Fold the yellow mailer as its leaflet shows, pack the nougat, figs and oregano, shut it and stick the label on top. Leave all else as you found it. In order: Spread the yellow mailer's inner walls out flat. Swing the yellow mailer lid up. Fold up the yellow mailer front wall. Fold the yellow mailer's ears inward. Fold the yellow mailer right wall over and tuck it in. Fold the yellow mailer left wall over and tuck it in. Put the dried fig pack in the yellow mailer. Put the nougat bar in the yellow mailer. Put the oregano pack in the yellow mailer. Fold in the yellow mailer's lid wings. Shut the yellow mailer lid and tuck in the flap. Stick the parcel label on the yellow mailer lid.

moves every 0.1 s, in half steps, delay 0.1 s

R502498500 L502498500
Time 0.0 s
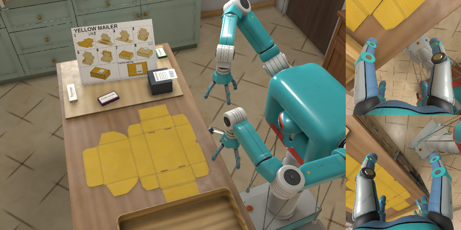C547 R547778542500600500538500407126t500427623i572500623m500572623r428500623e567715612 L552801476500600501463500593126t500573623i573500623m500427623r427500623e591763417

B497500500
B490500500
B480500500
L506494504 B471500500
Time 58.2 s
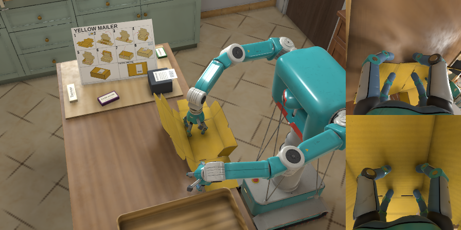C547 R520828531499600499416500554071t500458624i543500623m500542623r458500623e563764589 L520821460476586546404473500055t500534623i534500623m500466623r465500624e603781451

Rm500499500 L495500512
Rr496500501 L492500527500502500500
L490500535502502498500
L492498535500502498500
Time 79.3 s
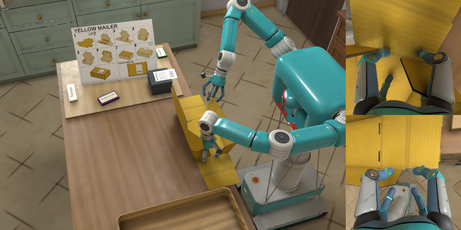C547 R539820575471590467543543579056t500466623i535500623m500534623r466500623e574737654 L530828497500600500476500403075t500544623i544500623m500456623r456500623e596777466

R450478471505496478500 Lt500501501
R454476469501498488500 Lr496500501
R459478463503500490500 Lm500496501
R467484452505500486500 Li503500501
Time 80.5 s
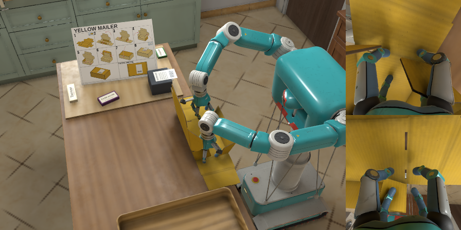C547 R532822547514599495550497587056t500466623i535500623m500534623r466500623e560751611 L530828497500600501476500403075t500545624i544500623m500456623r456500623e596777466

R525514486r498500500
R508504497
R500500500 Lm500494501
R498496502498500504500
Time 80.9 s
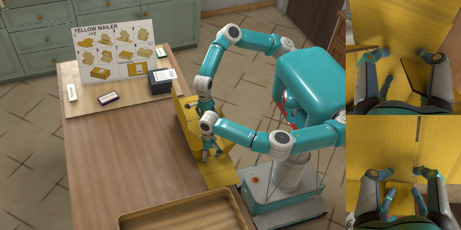C547 R535824545514599495550497587056t500466623i535500623m500534623r465500623e560751610 L530828497500600501476500403075t500545624i544500623m500456623r456500623e596777466

R491482515485502519500 Lr494500501
R484466529472502534500e519442579
R484458535468502538500e528440590
R486458533468502536500
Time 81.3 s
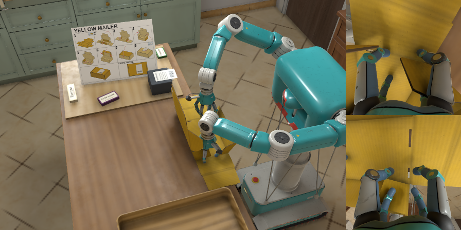C547 R532818550493597478549522584056t500466623i535500623m500534623r465500623e564741625 L530828497499600501476500403075t500545624i544500623m500456623r456500623e596777466

R481472547480502523500
R478486566491502511500r500500501 Li505500501
R485492581498500502500r501500500 Lr494500500
R494492585
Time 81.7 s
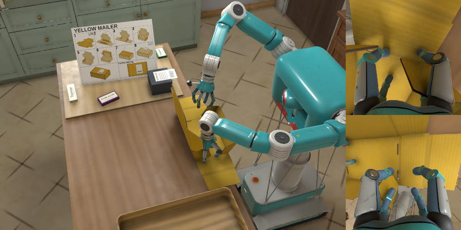C547 R528813564482593469546536581056t500466623i535500623m500534623r465500623e568739642 L530828497500600501476501403075t500545624i544500623m500456623r456500623e596777466

R498496556 Lm500493500
hold
hold
hold
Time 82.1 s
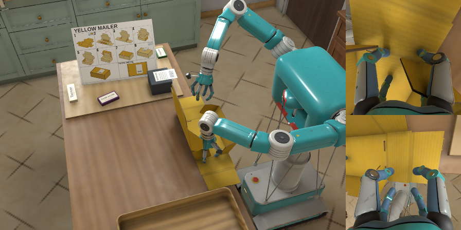C547 R528813571482593469546536581056t500466623i535500623m500534623r466500623e570739648 L530828497500600501476500403078t500545624i544500623m500453623r454500623e596777466

Lt500500499
R494498502498518494500 Lm500497501r497500501
R482494507491552483500e503490490
R473492512488578473500
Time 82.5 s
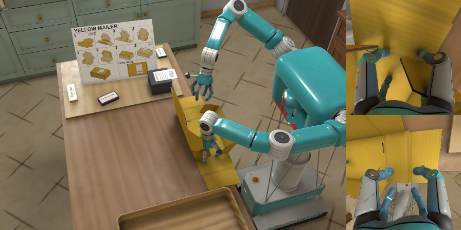C547 R526813572482594469562535570056t500466623i535500623m500534623r466500623e570738648 L530828497500600500476500403078t500545623i544500623m500453623r454500623e596777466

R469492512488588471500 Li506500501m500498500
R469494512488590471500 Lr498500500
R471494510488588471500
R471492512488590473500 Lm500499501
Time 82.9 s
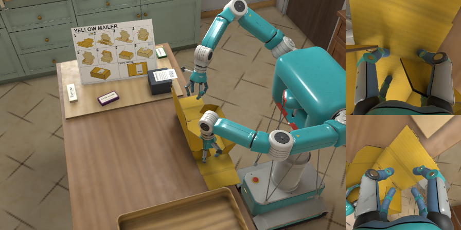C547 R519811574484595472597520511056t500466623i535500623m500534623r466500623e570737644 L530828497500600500476500403078t500545623i544500623m500453623r454500623e596777466

R471492512488590473500e495500488 Lm500500501r499500501
R471494512488588473500 Lt500500501
R471494512490590475500e491508491
R462502501488580475500 Lm500501501
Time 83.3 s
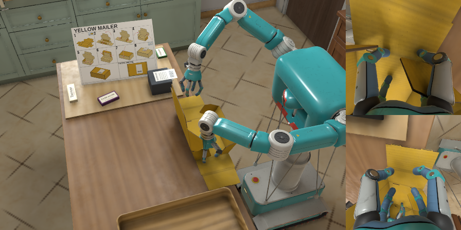C547 R513810577485595474583498445056t500466623i535500623m500534623r466500623e569737642 L530828497500600501476500403078t500545623i544500623m500453623r454500623e596777466

R443524482484554475500 Lr500500501
R427542463480534475500
R423550457480526477500 Lm500502500
R437540464485520481500
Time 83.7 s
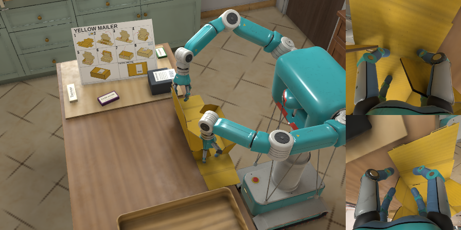C547 R499818570494594465559475423056t500466623i535500623m500534623r466500623e559752631 L530828497500600501476501403078t500545624i545500623m500453623r454500623e596777466

R469518482 Li506500501m500503500
R493502488498504500500 Lr501500500
R505496480 Lt500500499
R508498469 Lm500503500
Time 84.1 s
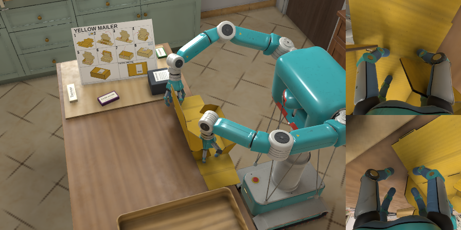C547 R495821566496592462554470421056t500466623i535500623m500534623r466500623e557757626 L530828497499600500476500403078t500545624i545500623m500454623r455500623e596776466

R510498465 Lm500504500
R518494477500490506500
R538490501503470516500
R551486515510452523500 Li505500501m500505500
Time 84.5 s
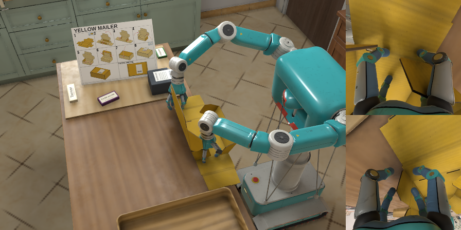C547 R501820562495593463563474427056t500466623i535500623m500534623r466500623e558753627 L530828497500600500476500403077t500545623i545500623m500454623r455500623e596776466

R550484505518440529500
R547488485522448525500
R548494469517474513500
R545500455516494503500 Lm500505500
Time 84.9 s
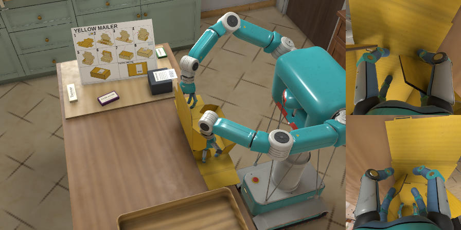C547 R511818560490596473587495451056t500466623i535500623m500534623r466500623e562745627 L530828497500600500476500403077t500545623i545500623m500454623r455500623e596777466

R536506445526502502500
R524510438526502502500 Li504500501r501500500
R508516437514500501500 Lm500505501
R490522443
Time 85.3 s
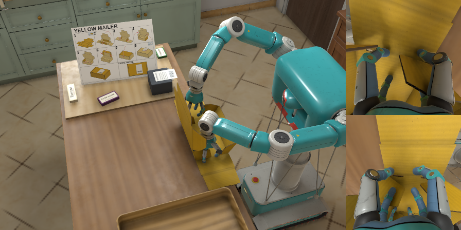C547 R517820547488599488587504450056t500466623i535500623m500534623r467500623e563744610 L530828497500600500476500403076t500545623i545500623m500455623r454500623e596777466

R472524446r499500501
R471518458 Lt500500501r502500501
R485508481r498500501
R496500496500500500500 L504520500498500500500
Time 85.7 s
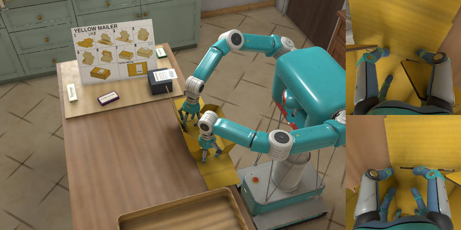C547 R512824539489599488587504450056t500466623i535500623m500534623r466500624e562752601 L530828497500600501476501403076t500545623i545500623m500456623r455500623e596777466

hold
R503490512494500500500 Lr502500500
R511472537480500499500r498500500e499460570
R514464559474500498500 Li504500501
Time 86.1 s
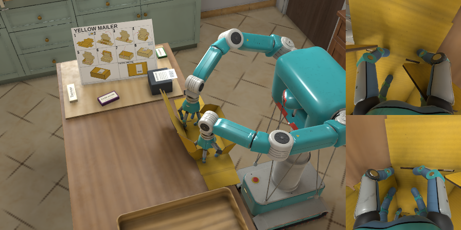C547 R513822542489598481587500450056t500466623i535500623m500534623r466500624e562748608 L530828497500600501476501403075t500545624i545500623m500456623r455500623e596777466

R510470567480498497500
R499482568488498499500r500500499 Lm500503500r503500500
R481494575
R475502574502490502500r501500500 Lt500500499
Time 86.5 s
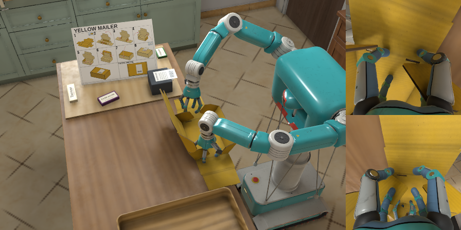C547 R512818558490595471587494451056t500466623i535500623m500534623r465500623e562744627 L530828497500600501476501403075t500545624i545500623m500456623r455500623e596777466

R480506559510466505500 Li503500501
R489508543517444509500
R498510532521428513500
R504508524521418513500
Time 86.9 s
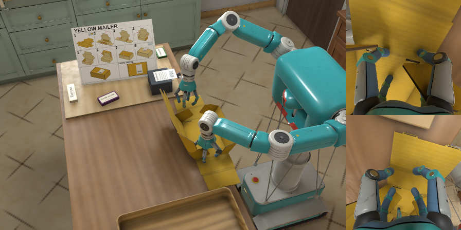C547 R510819568493597476598503480056t500466623i535500623m500534623r466500623e561747632 L530828497500600501476501403075t500545623i545500623m500456623r455500623e596777466

R505508522521414511500 Lm500502500
R505510522521412509500e496508494
R507510522520412505500
R507508522520412501500
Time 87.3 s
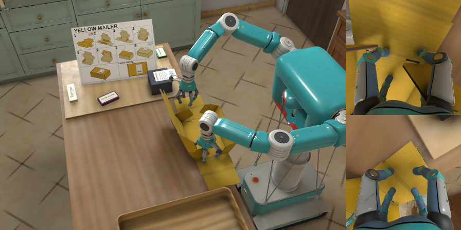C547 R511822573496599489589508545056t500466623i535500623m500534623r466500623e560750632 L530828497500600500476500403075t500545623i545500623m500456623r455500623e596777466

R506510524518412499500
R503508518514430499500
R503502508506464500500
hold
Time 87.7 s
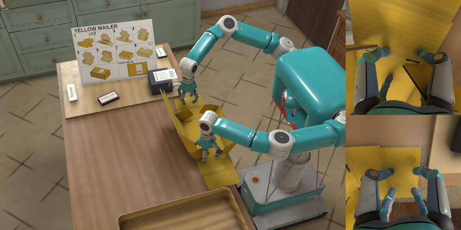C547 R512824578500600500550500587056t500466623i535500623m500534623r466500623e559753632 L530828497500600500476500403075t500545623i545500623m500456623r455500623e596777466

Lm500501501
Li502500502r503500501
hold
hold
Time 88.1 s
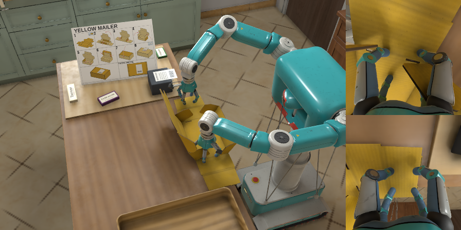C547 R512824578500600500549500587056t500466623i535500623m500534623r466500623e559753632 L530828497500600500476500403075t500545623i545500623m500456623r455500623e596777466

Li502500501
R502498500
hold
hold
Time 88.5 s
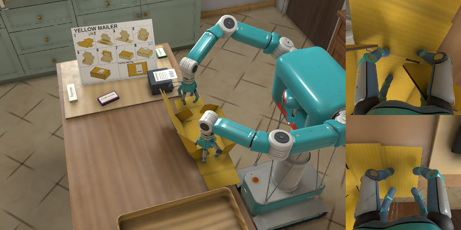C547 R513824578500600500550500587056t500466623i535500623m500534623r466500623e559753632 L530828497500600500476500403075t500545623i545500623m500456623r455500623e596777466

hold
R498512500502500500500 Lt500495501i496500500m500505500r506500500
R498526500 Li495500500r505500500
R498530498 L502520500t500495500
R500524498 L502518500t500495500
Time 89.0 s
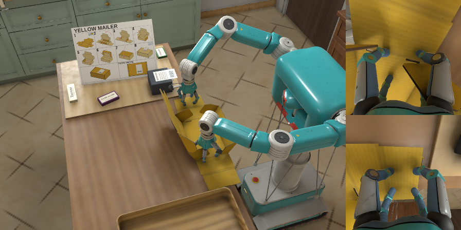C547 R512828578500600500550500587056t500466623i535500623m500534623r466500623e558755631 L530828497500600501476501403071t500540623i545500623m500456623r455500623e596777466

R500520500 L502510500t500495500
L500500500t500495500i495500500m500505500
R500518500502498498500 L500492498t500495500i495500500m500505500r505500500
L498488498498502498500t500495500i495500500m500505500r505500500
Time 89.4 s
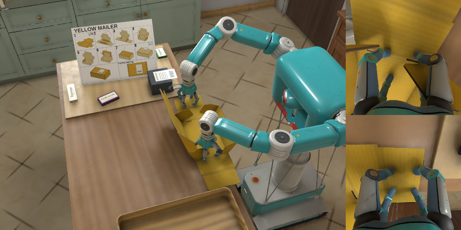C547 R512828578499600500549501587055t500466623i535500623m500534623r466500623e558755631 L531828497500600500476500403061t500535623i541500623m500460623r458500623e596776466

R502518500502500498500t500499500 L496486498t500495500i495500500m500505500r505500500
L496490498496502500500t500495500i495500500m500505500r505500500
Rm500500501 L496492496496504498500t500499500i495500500m500505500r506500500
L496492498496504498500i495500500m500506500r506500500
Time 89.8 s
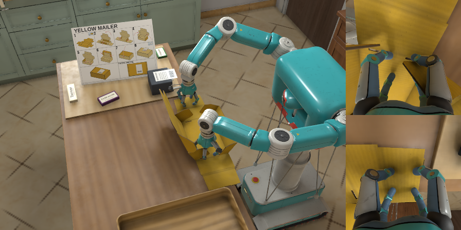C547 R512828578500600500549500587055t500466623i534500623m500534623r466500623e558755631 L530826496500600499475499403052t500530623i536500623m500465623r463500624e596775467

L496492498496502498500i495500500m500506500r506500500
L496492498496504498500i495500500m500506500r506500500
L496492498i495500500m500506500r506500500
Rt500498501i499500501 L496492498498502498500i495500500m500506500r506500500
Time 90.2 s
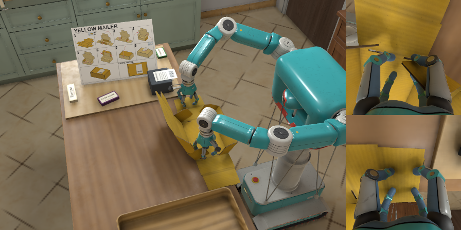C547 R512828578500600500549500587055t500466623i534500623m500534623r466500623e558755631 L530824496502600495471496404045t500530623i530500623m500472623r470500624e595774470

L496492496496504498500i495500500m500506500r506500500
Rr499500502 L496494498496504498500i495500500m500506500r506500500
L498494498i495500500m500506500r506500500
L498494498498502498500i495500500m500506500r506500500
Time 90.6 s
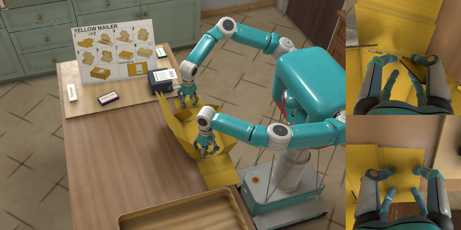C547 R512828578500600500549500587055t500466623i534500623m500534623r466500623e558755631 L529823495503600493469494405038t500530623i524500623m500479624r477500624e595773472

Li495500500m500506500r506500500
Li495500500m500506500r506500500
Rt500498500r499500501 Li494500500m500506500r506500500
Ri499500500 Li494500500m500506500r506500500
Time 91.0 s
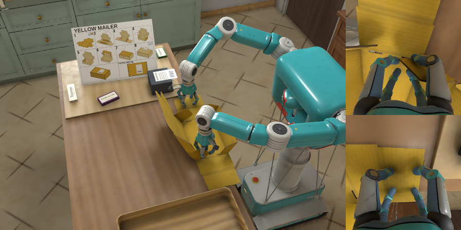C547 R512828578500600500549500587055t500466623i534500623m500534623r466500623e558755631 L529822495503600492468494405032t500530623i519500623m500485624r483500624e595773473

Li494500500m500507500r507500500
Li494500499m500507499r507500499
Li494500500m500507499r507500499
Li494500500m500506499r507500499
